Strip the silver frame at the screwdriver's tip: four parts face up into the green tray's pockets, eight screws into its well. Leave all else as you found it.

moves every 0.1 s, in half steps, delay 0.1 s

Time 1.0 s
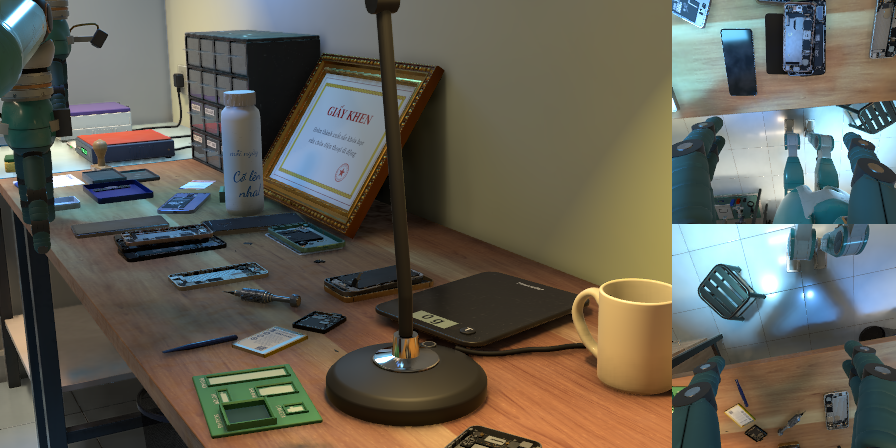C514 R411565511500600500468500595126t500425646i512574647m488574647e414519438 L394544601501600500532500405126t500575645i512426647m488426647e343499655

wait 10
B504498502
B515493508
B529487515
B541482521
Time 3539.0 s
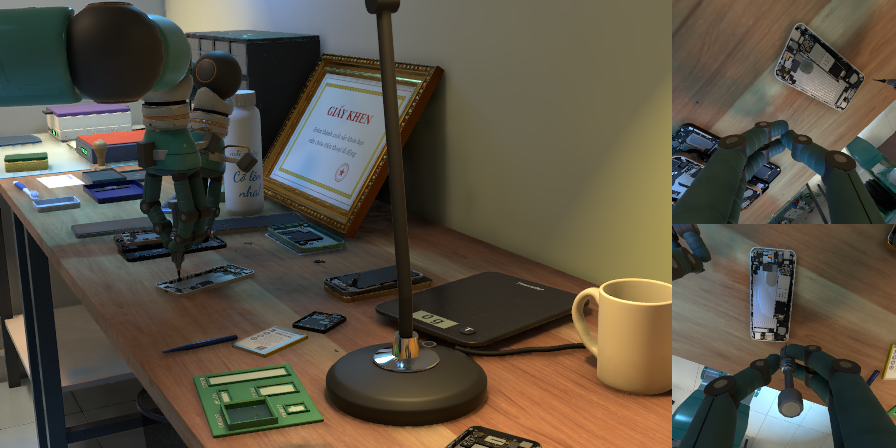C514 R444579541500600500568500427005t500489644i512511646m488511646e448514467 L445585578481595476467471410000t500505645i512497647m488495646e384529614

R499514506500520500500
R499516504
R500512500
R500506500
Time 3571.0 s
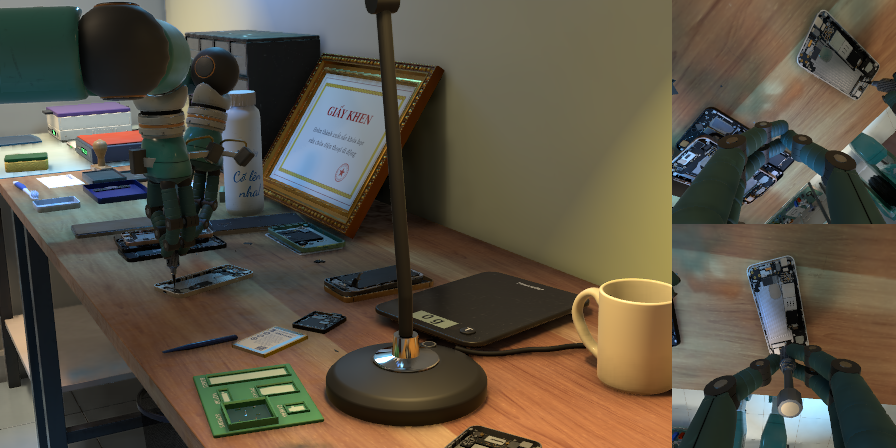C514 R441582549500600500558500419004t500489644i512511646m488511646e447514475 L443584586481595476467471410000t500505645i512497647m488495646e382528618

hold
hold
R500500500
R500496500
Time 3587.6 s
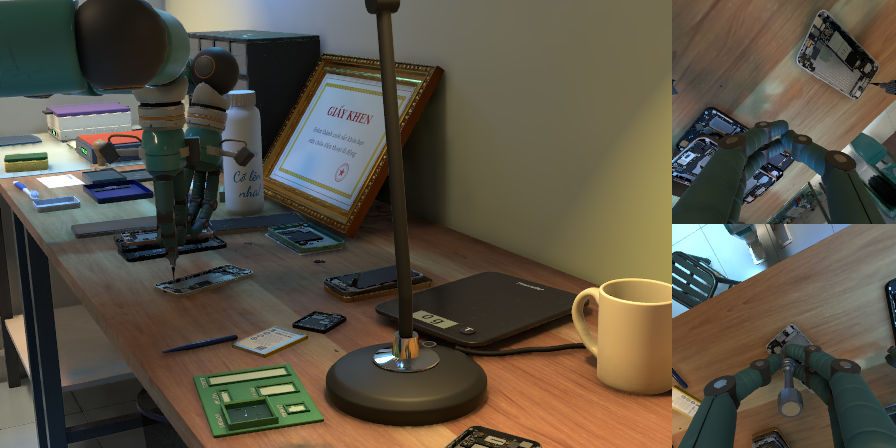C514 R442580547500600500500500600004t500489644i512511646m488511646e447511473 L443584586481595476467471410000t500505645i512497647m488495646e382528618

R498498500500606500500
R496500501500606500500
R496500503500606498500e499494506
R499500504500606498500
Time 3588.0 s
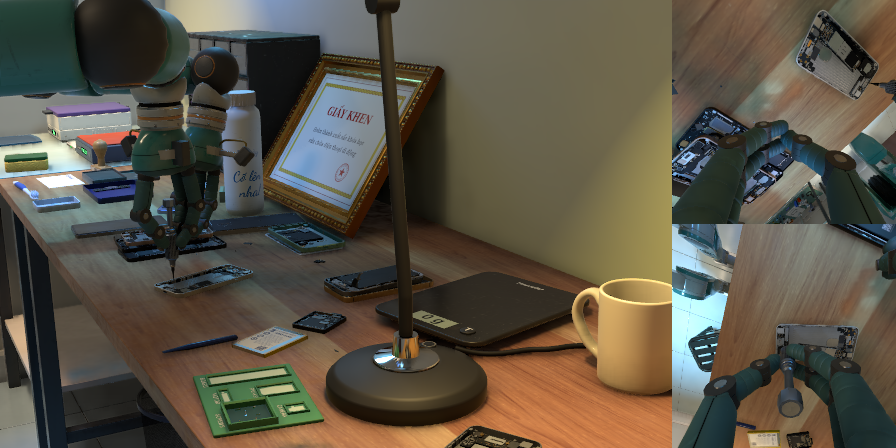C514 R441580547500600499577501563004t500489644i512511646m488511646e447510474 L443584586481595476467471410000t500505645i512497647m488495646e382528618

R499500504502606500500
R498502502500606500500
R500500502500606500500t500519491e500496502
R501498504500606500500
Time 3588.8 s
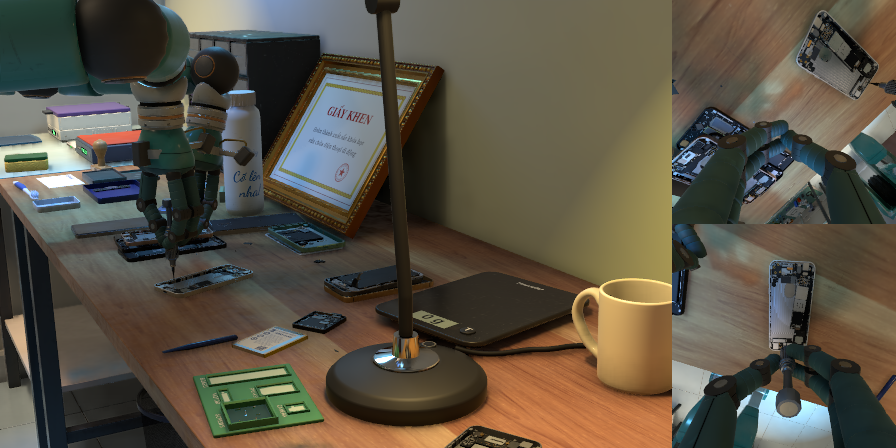C514 R441580549499600500565500424005t500489645i512510646m488511646e447509475 L443583586481595476467471410000t500505645i512497647m488495646e382528618

R498512500
R500512500
R500510500
R500508500
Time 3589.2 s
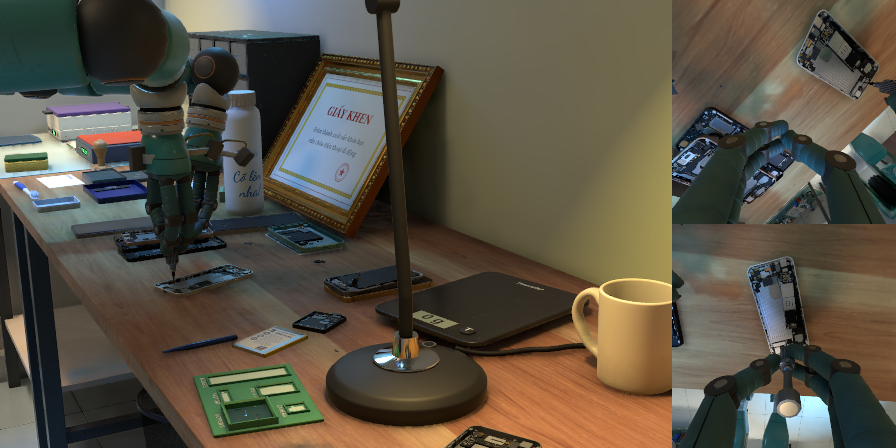C514 R441582549500600499557499418005t500489645i512510646m488511646e447510476 L443584586481595476467471410000t500505645i512497647m488495646e382528618

hold
R500504498
hold
hold
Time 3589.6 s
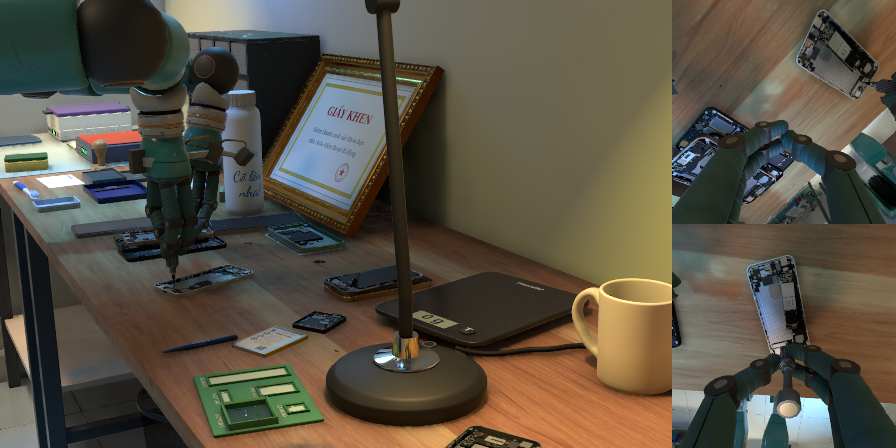C514 R441582549500600499557499418005t500489645i512510646m488511646e447511476 L443584586481595476467471410000t500505645i512497647m488495646e382528618

R502504500
hold
hold
hold
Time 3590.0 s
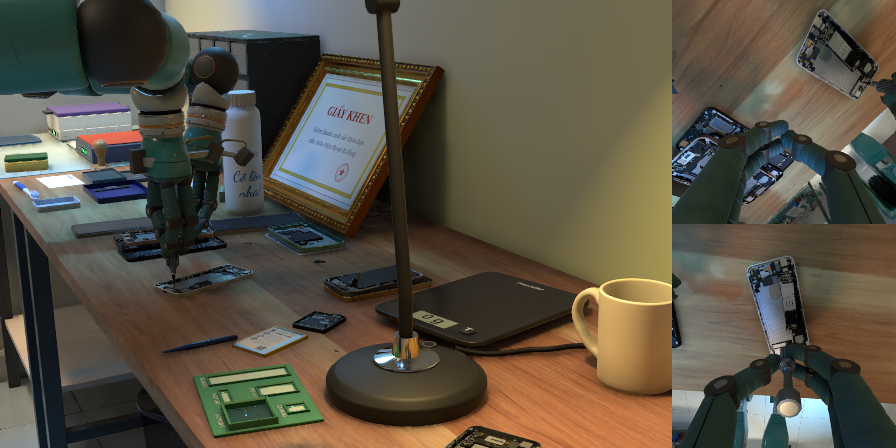C514 R441582549500600499557500418005t500489645i512510646m488511646e447511476 L443584586481595476467471410000t500505645i512497647m488495646e382528618

hold
hold
hold
hold
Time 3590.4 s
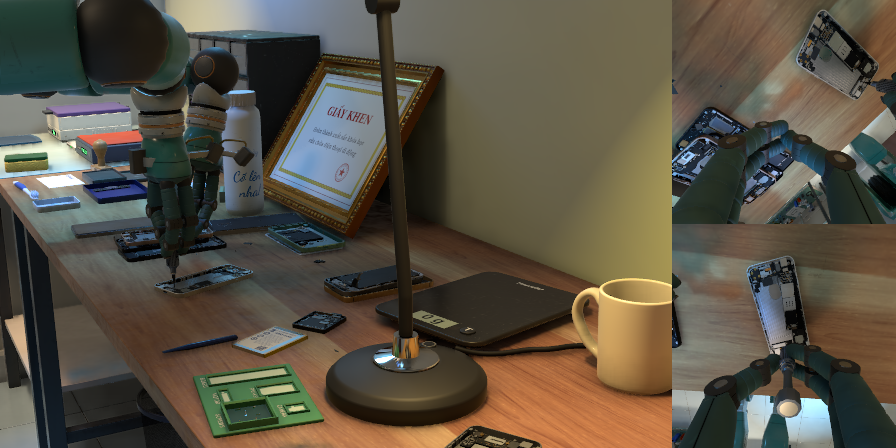C514 R441582549500600499557499418005t500489645i512510646m488511646e447511476 L443584586481595476467471410000t500505645i512497647m488495646e382528618

hold
hold
hold
hold
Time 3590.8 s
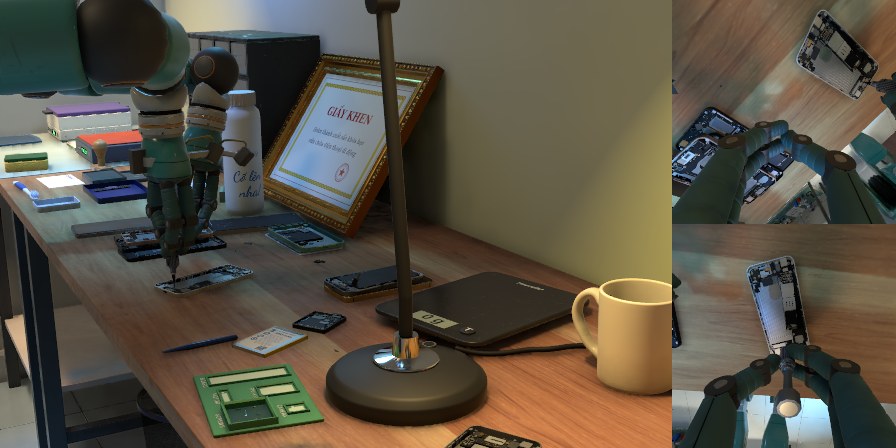C514 R441582549500600499557499418005t500489645i512510646m488511646e447511476 L443584586481595476467471410000t500505645i512497647m488495646e382528618

hold
R500504498500472500500
R498504498500440500500
R497504496500416500500
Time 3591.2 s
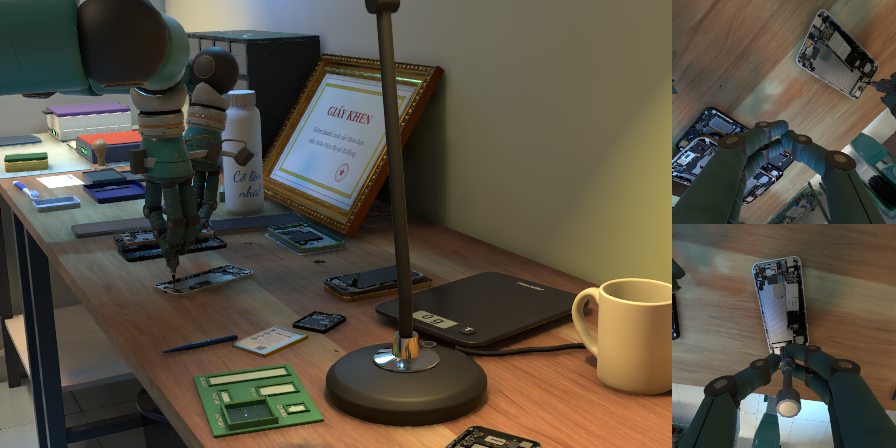C514 R441582549500600500568500427005t500489645i512510646m488511646e447511476 L443584586481595476467471410000t500505645i512497647m488495646e382528618

R499504496500402502500e500500498
R499504496500394502500
R499504496500394500500
R499504496500396500500
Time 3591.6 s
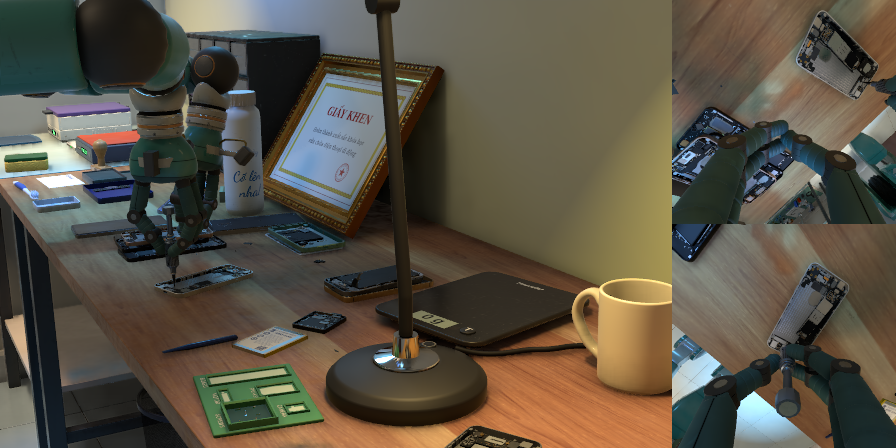C514 R441582548500600500600500498005t500489645i512510646m488511646e447511475 L443584586481595476467471410000t500505645i512497647m488495646e382528618

R501504496498396500500e500496500
R501504496498394500500
R502504498500402500500
R502504498500438500500
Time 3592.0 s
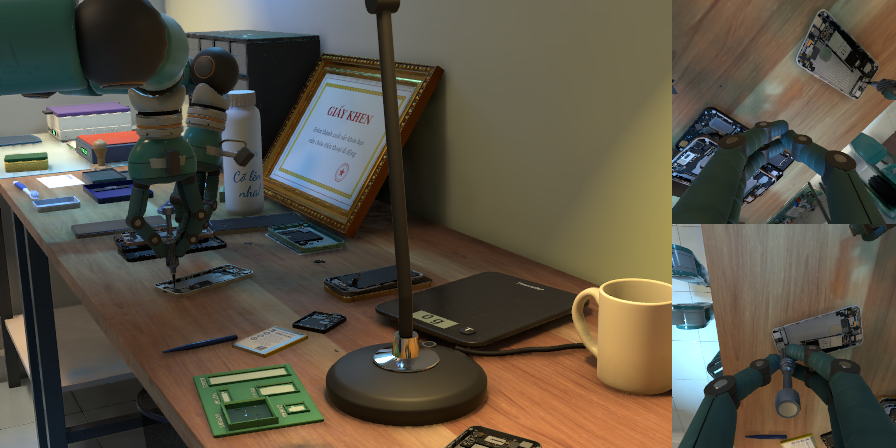C514 R441582547500600500580500560005t500489645i512510646m488511646e447511474 L443584586481595476467471410000t500505645i512497647m488495646e382528618

R502504498500476500500
hold
hold
hold
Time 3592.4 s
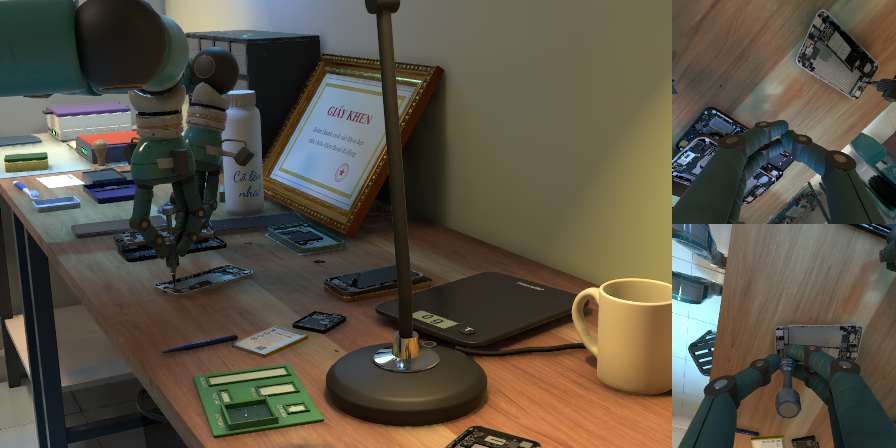C514 R441582547500600500567500574005t500489645i512510646m488511646e447511474 L443584586481595476467471410000t500505645i512497647m488495646e382528618

hold
hold
hold
hold
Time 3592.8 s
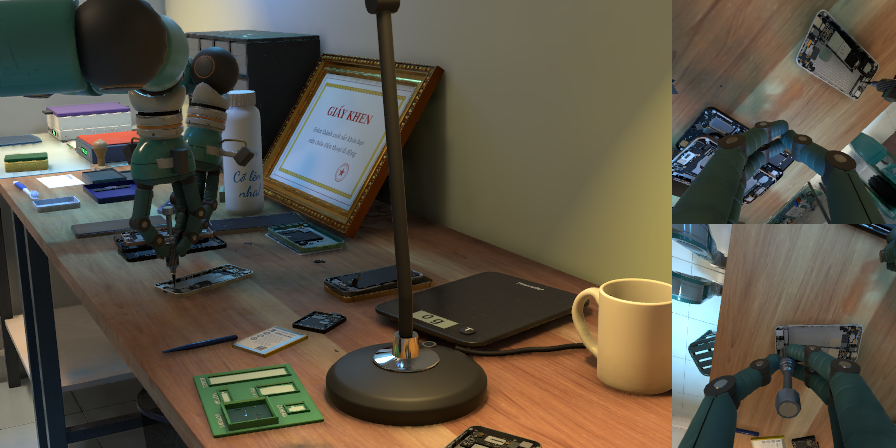C514 R441582547500600500567500574005t500489645i512510646m488511646e447511474 L443584586481595476467471410000t500505645i512497647m488495646e382528618

hold
hold
hold
Rt500520489m500482491
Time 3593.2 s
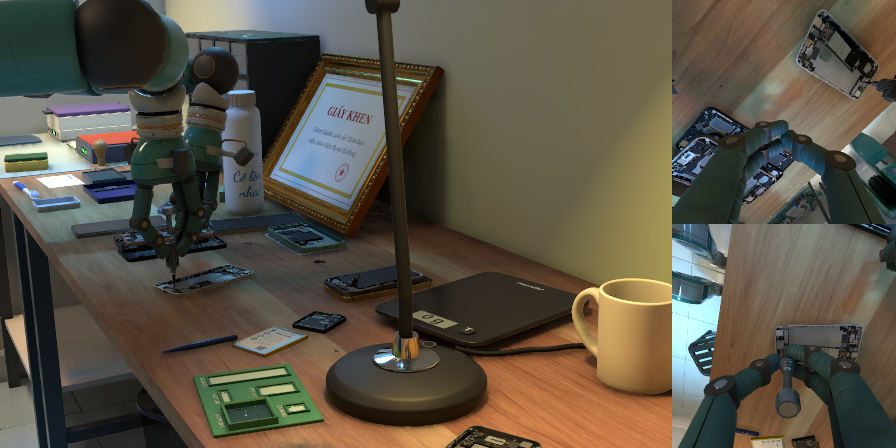C514 R441582547500600500567500574005t500489645i512510646m488511646e447511474 L443584586481595476467471410000t500505645i512497647m488495646e382528618

hold
R500504500500492500500
R500504500500466500500
R502504498498438500500
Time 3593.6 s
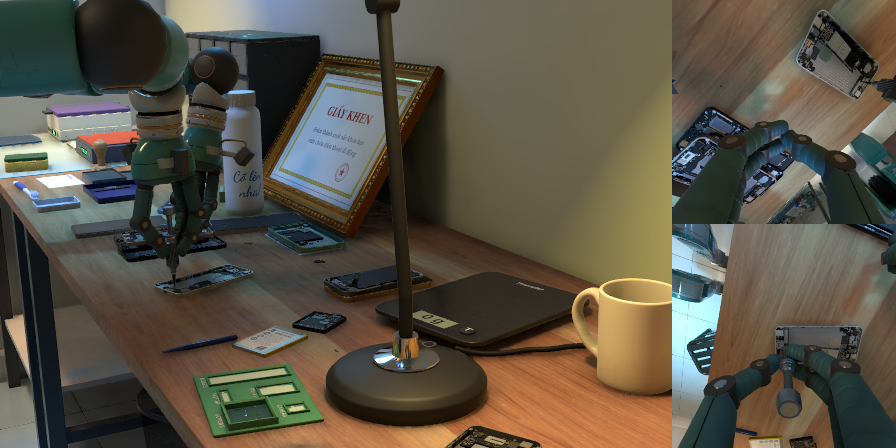C514 R441582547500600500559500580004t500489644i512510646m488511646e447512474 L443584586481595476467471410000t500505645i512497647m488495646e382528618

R504504497498416500500e500498500
R504504499500402502500
R504504499500396502500
R504504499498394500500
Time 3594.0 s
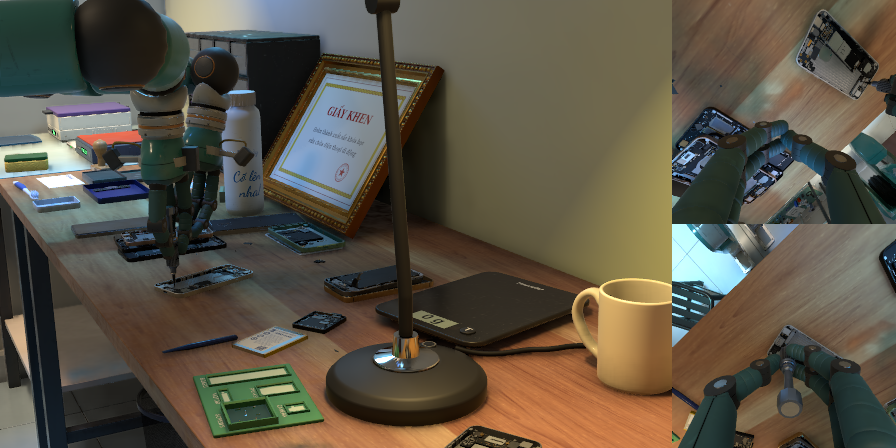C514 R442582547500600500496500600004t500489644i512510646m488511646e447512473 L443584585481595476467471410000t500505645i512497647m488495646e382528618

R504504499498394500500e500498502
R502504502500394500500
R502504502500394500500
R502504502500404500500
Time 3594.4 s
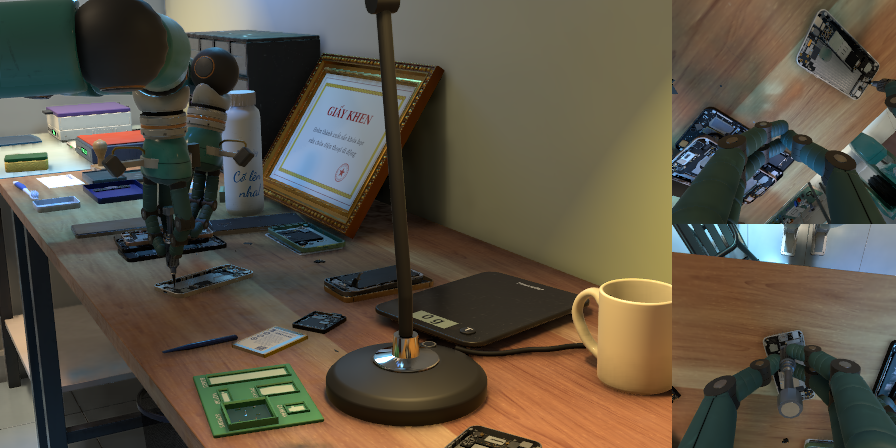C514 R442582547500600500428500569004t500489644i512510646m488511646e447512474 L443584586481595476467471410000t500505645i512497647m488495646e382528618

R502504500500442500500
hold
R500504500498496500500
hold
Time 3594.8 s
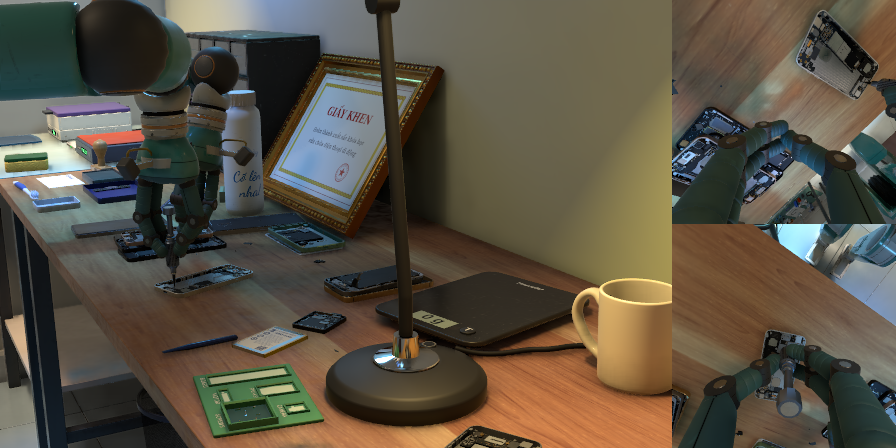C514 R442582547500600500413500549004t500489644i512510646m488511646e448513474 L443584586481595476467471410000t500505645i512497647m488495646e382528618

hold
hold
hold
hold
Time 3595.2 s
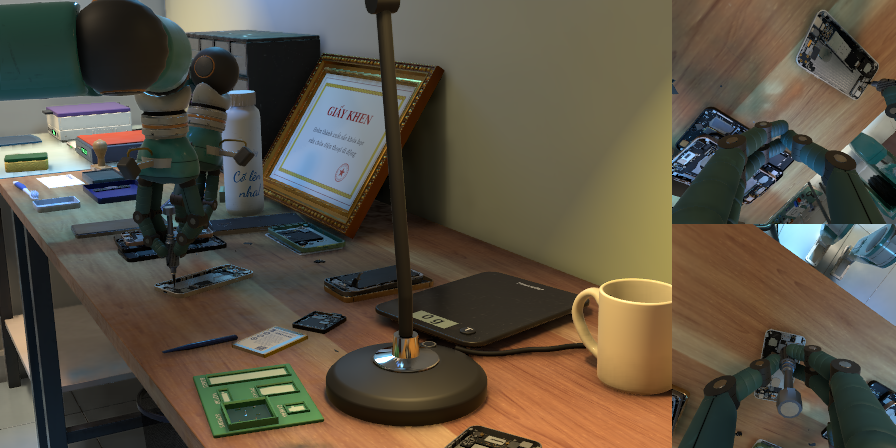C514 R442582547500600500412500548004t500489644i512510646m488511646e447513474 L443584586481595476467471410000t500505645i512497647m488495646e382528618

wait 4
R500504500500470500500e500494500
R500504500500438500500
R500504502500416500500
R501504504500404500500
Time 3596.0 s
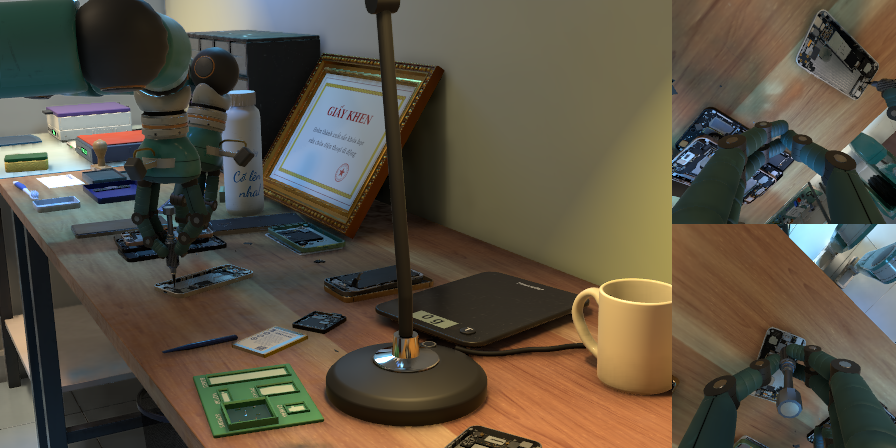C514 R442582547500600500404500529004t500489644i512510646m488511646e447512474 L443584585481595476467471410000t500505645i512497647m488495646e382528618

R501504504500398500500e499500506
R500504502498396500500
R500504502498396500500
R498504502500396500500
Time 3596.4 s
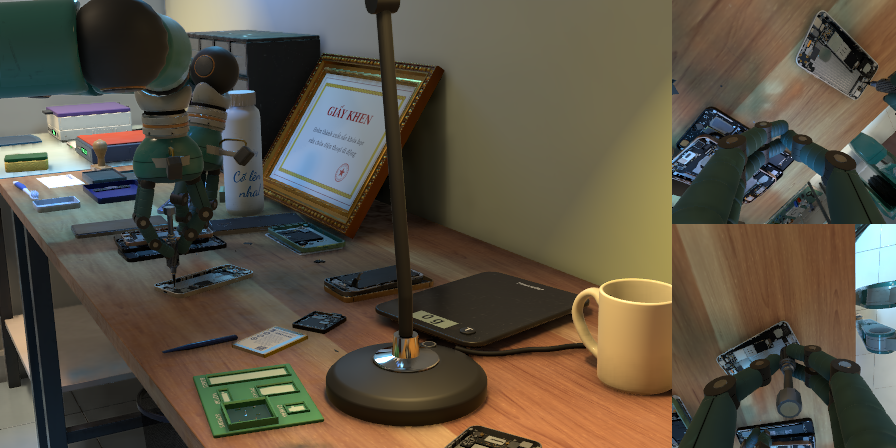C514 R442582548500600499414500450004t500489644i512510646m488511646e447512475 L443584586481595476467471410000t500505645i512497647m488495646e382528618

R498504502500396500500e500500502
R498504500500404500500
R498504500500440500500
R500504500500476500500
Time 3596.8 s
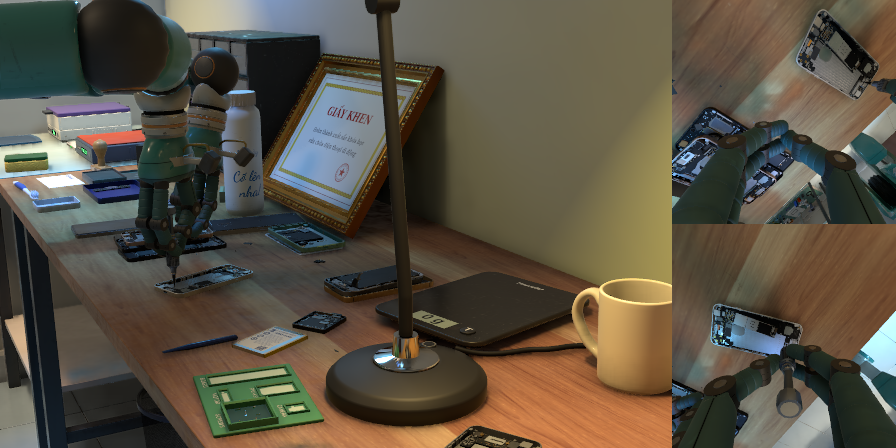C514 R442582549500600500467500406004t500489644i512510646m488511646e447512475 L443584586481595476467471410000t500505645i512497647m488495646e382528618

hold
hold
hold
hold
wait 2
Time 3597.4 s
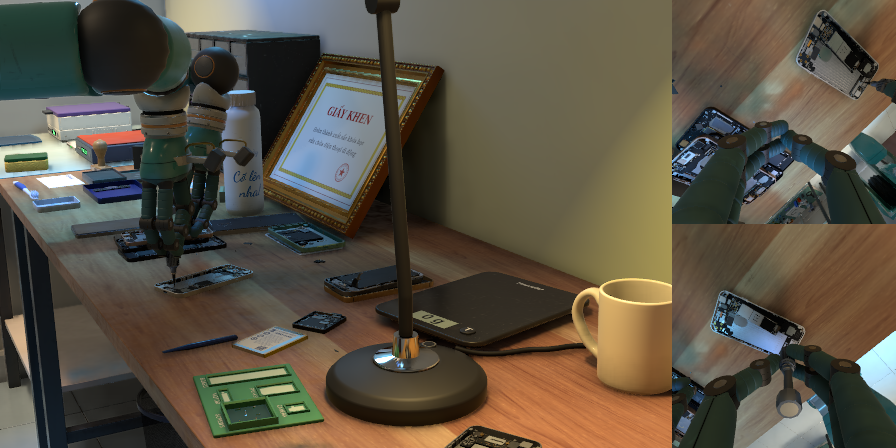C514 R442582549500600500472500404004t500489644i512510646m488511646e447513475 L443584586481595476467471410000t500505645i512497647m488495646e382528618

R500500498
R500496498
R502488500
R502482502500508500500
R502486500500542500500
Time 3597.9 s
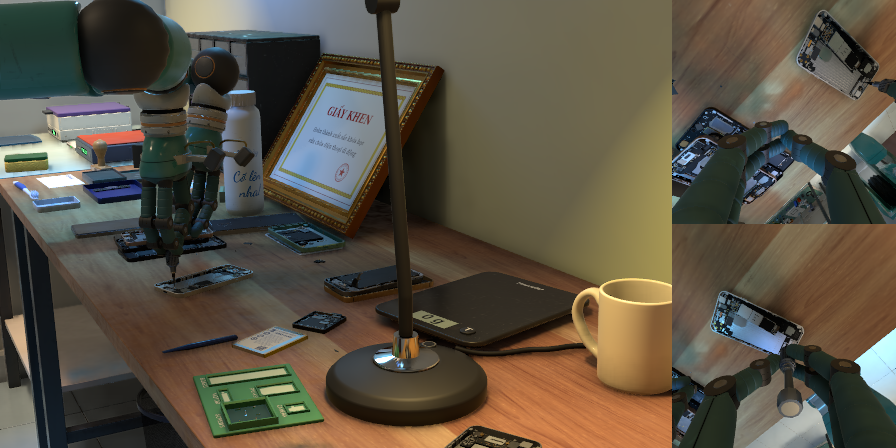C514 R442581549500600500471500404004t500489644i512510646m488511646e447512475 L443584586481595476467471410000t500505645i512497647m488495646e382528618

R502494498500580500500e500492498
R502500498500598500500
R502500500500602500500
R500500498500604500500e500496498
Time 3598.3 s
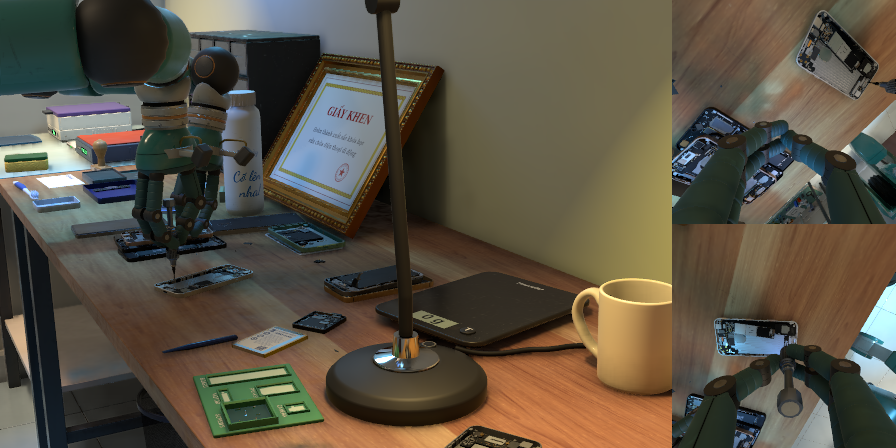C514 R443580548500600500423500436004t500489644i512510646m488511646e447511475 L443584586481595476467471410000t500505645i512497647m488495646e382528618

R500500498500604500500
R501500496500604500500
R499502496500604500500e500494498
R499500496500602500500
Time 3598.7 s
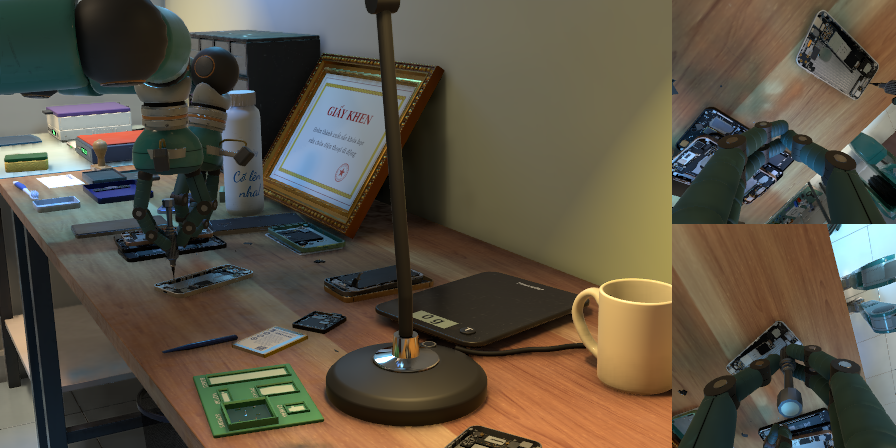C514 R443580548500600500400500507004t500489644i512510646m488511646e447510474 L443584586481595476467471410000t500505645i512497647m488495646e382528618

R500498498500602500500
R498500498500604500500
R498500498500604500500
R498500498500602500500e500494500
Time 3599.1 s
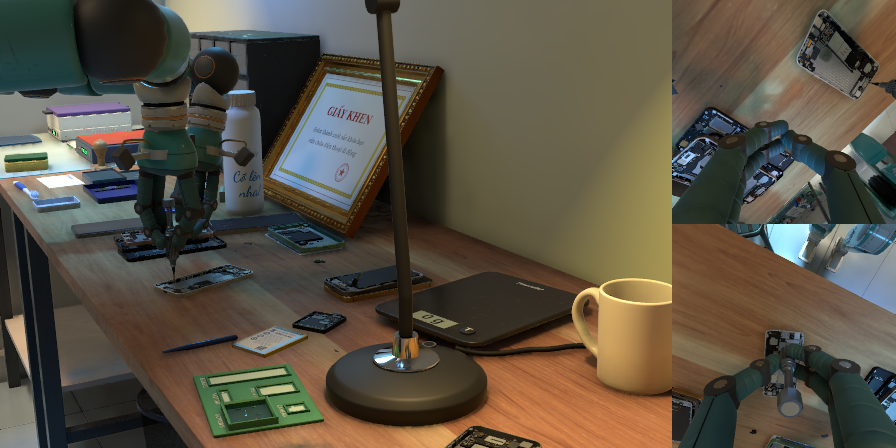C514 R442580547500600500432500574004t500489644i512510646m488511646e447510474 L443584586481595476467471410000t500505645i512497647m488495646e382528618

R498500498500602498500
R496498501500604498500
R496500501500604500500
R498500500502602500500e500494498
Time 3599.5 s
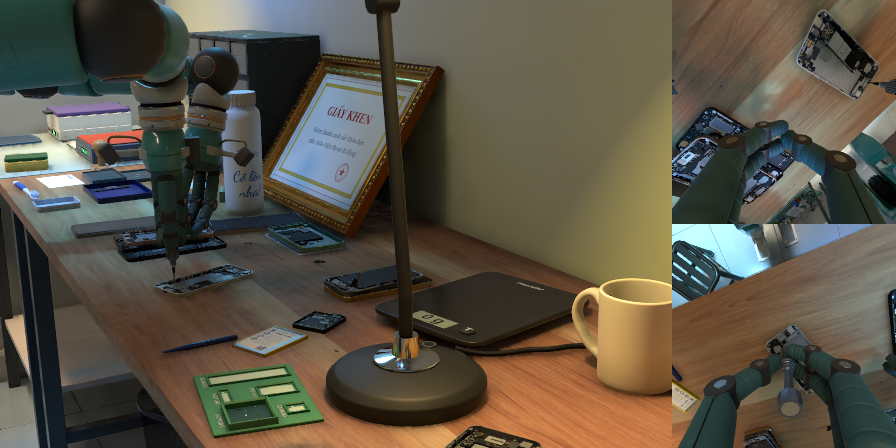C514 R442580547500600499502501600004t500489644i512510646m488511646e447509474 L443584586481595476467471410000t500505645i512497647m488495646e382528618

R498500500502602500500
R498500502500604500500
R496500503500604500500e499494506
R498500502500604500500
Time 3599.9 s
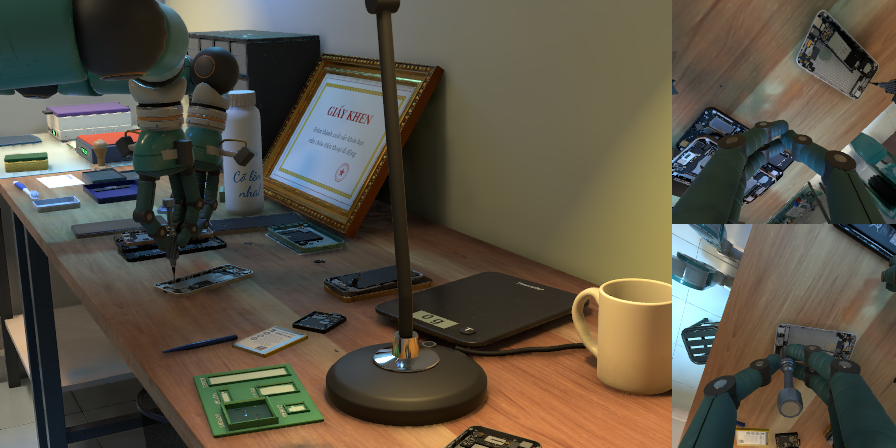C514 R441580547500600500570500571004t500489644i512510646m488511646e447508474 L443584586481595476467471410000t500505645i512497647m488495646e382528618

R498498502500596500500
R498500502500560500500
R500500502500522500500
R500500500500504500500
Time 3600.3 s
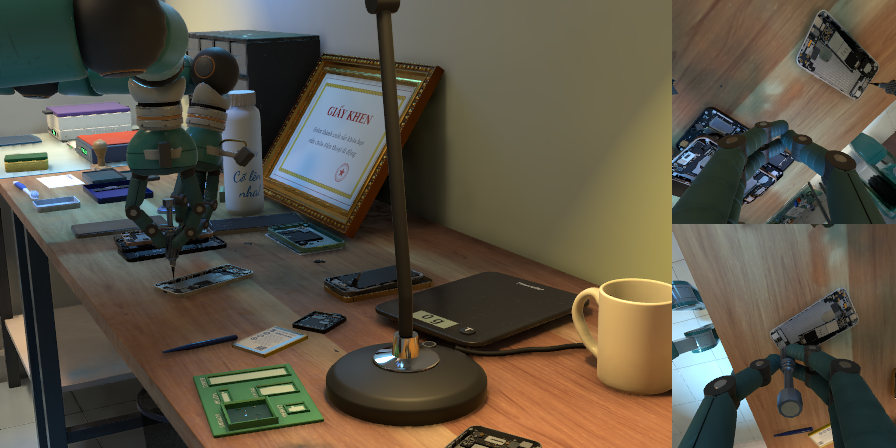C514 R441580548500600499597500524004t500489644i512510646m488511646e447508475 L443584586481595476467471410000t500505645i512497647m488495646e382528618

hold
hold
R500500502500544500500
R500500502500588500500e500496500
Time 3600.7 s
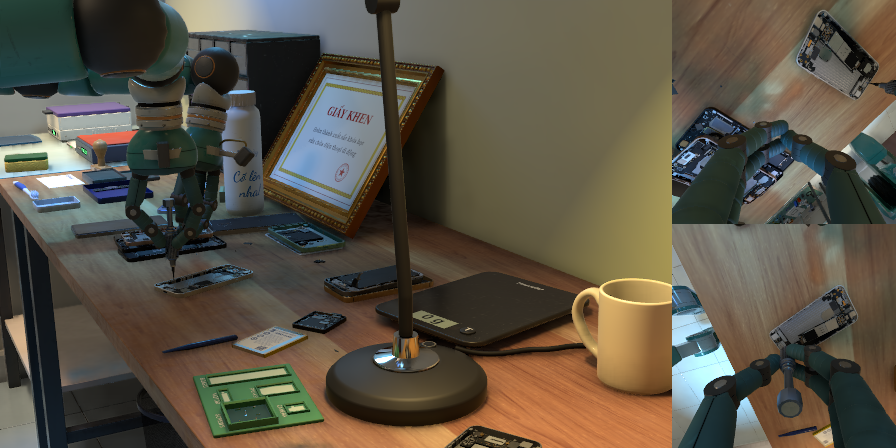C514 R441580548500600499597500524004t500489644i512510646m488511646e447508475 L443584586481595476467471410000t500505645i512497647m488495646e382528618

R500500502500604500500
R500498502500606500500
R503500504500606500500e499492504
R503502504500600498500
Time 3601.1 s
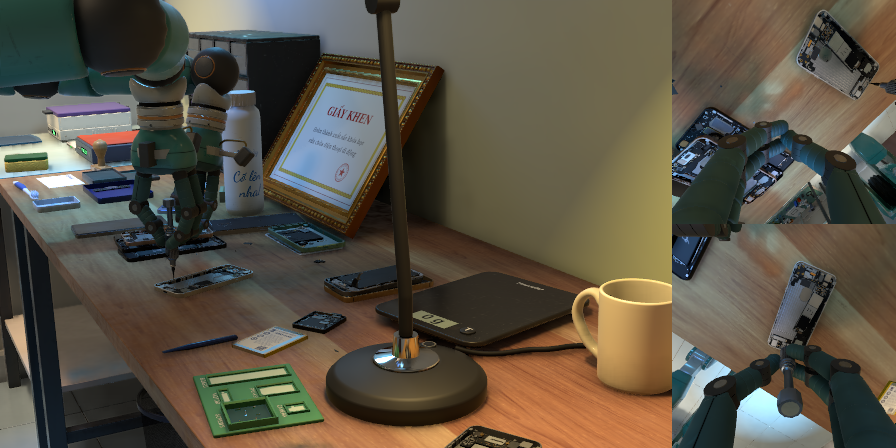C514 R441580548499600499585500447004t500489644i512510646m488511646e447507475 L443584586481595476467471410000t500505645i512497647m488495646e382528618

R500506502500564498500
R498510500
R500512500
R500510500
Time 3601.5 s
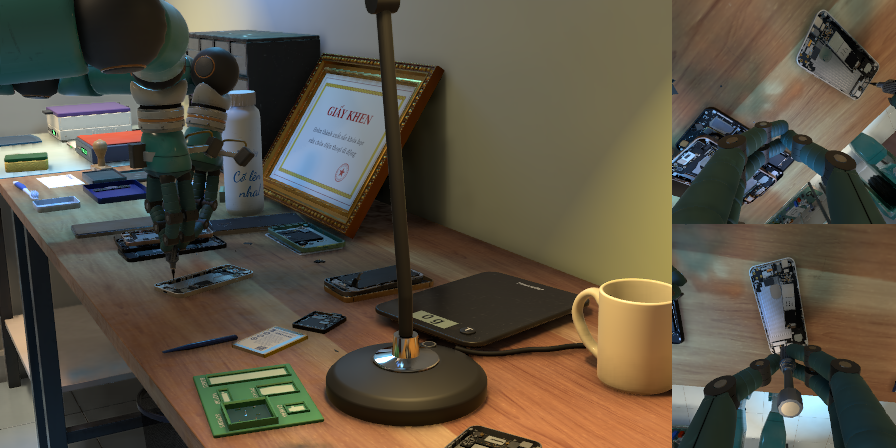C514 R441581549500600499559499419004t500489644i512510646m488511646e447508476 L443584586481595476467471410000t500505645i512497647m488495646e382528618

R500506500
R500504500
R500504500
R500504500
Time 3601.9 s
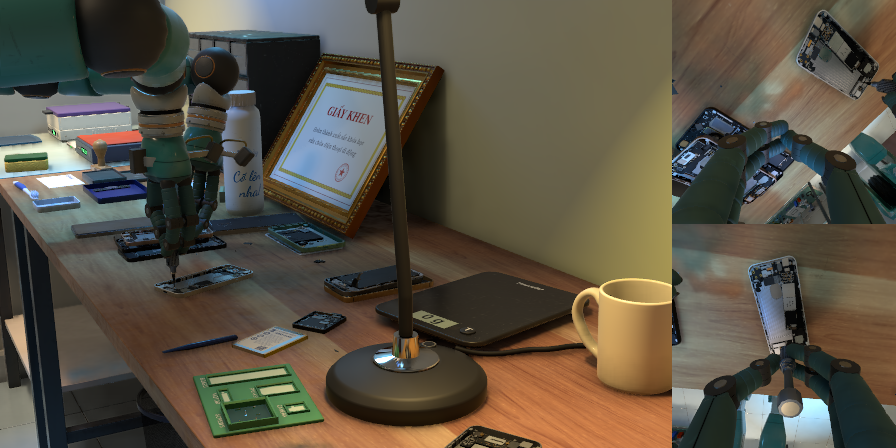C514 R441582549500600499559500419004t500489644i512510646m488511646e447508476 L443584586481595476467471410000t500505645i512497647m488495646e382528618

hold
hold
R500504498
hold
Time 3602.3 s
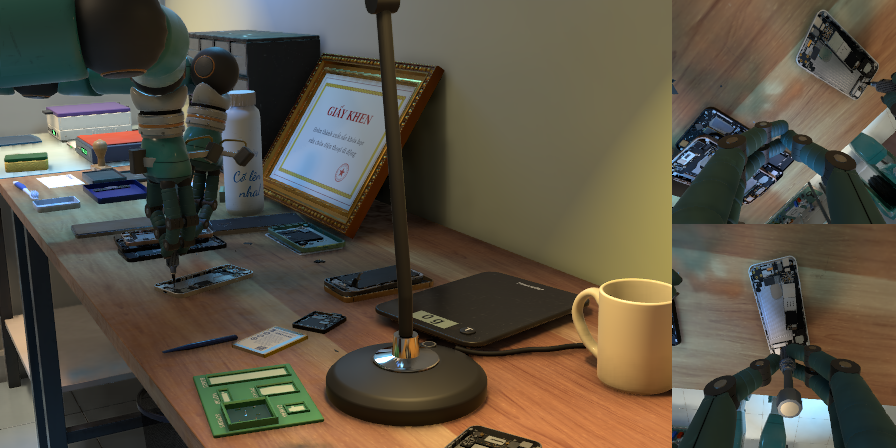C514 R441582549500600499559500419004t500489644i512510646m488511646e447508476 L443584586481595476467471410000t500505645i512497647m488495646e382528618

hold
hold
hold
hold
